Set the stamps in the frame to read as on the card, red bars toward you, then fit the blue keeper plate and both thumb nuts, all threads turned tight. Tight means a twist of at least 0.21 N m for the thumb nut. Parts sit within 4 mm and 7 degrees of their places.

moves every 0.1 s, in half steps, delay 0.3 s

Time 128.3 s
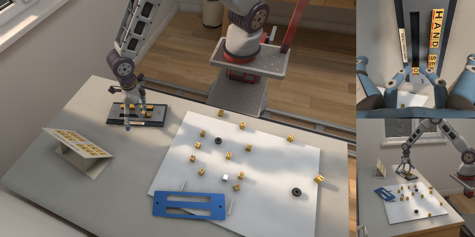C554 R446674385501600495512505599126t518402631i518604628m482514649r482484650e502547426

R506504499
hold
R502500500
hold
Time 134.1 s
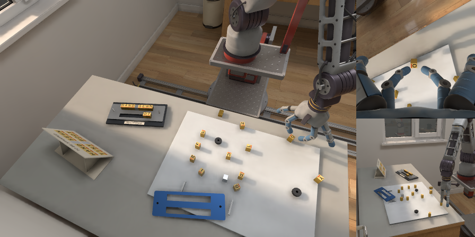C554 R600673352500600500565500424126t518402631i518604628m482520647r482480647e583536408

R498506502
R497512505
R495520505
R497522505
R498520502
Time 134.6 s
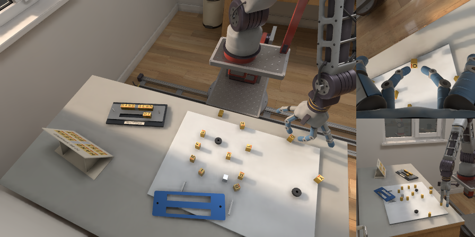C554 R599674353500600500565500424126t518402631i518604628m482520647r482480647e583536407

R500514500
R500508500
hold
hold
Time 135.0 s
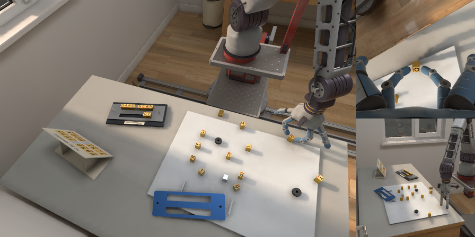C554 R599678353500600500565500424126t518402631i518604628m482520647r482480647e583538405

hold
Rm500492501r500508501
hold
Rm500491500r500509500
Rm500489498r500510498
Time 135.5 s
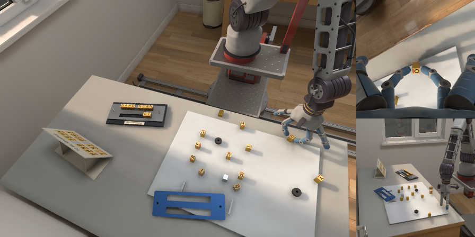C554 R599679353500600500565500424126t518402631i518604628m482519647r482481647e583538404

Rm500488497r500512497
Rr500512497
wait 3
R500488500
R500470498502502500500
R491448491500506500500
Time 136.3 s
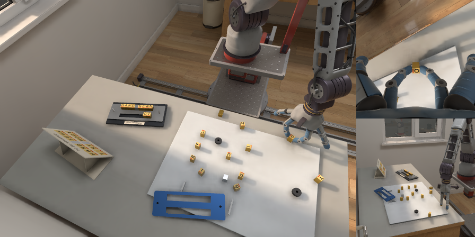C554 R599678353500600499565500424126t518402631i518604628m482515649r482486649e583538404

R479438481500512500500
R454452464500522500500
R433478445500532500500
R420496439500540500500
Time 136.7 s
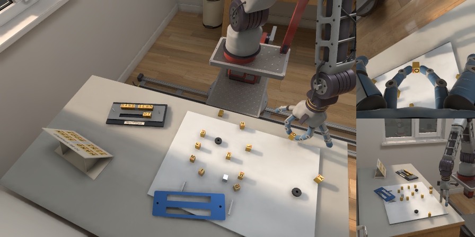C554 R597671352500600500563500422126t518402631i518604628m482515649r482486649e582535408

R417500444500544500500
R412502467500554502500
R410500493500566502500
R409498514498572502500
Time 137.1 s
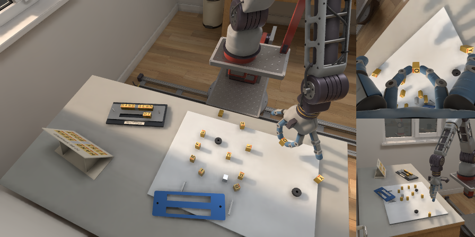C554 R584666341500600500542500409126t518402631i518604628m482515649r482486649e575535407

R408500522498574500500
R409498526500574500500
R407500526500574500500
R405500527500572502500
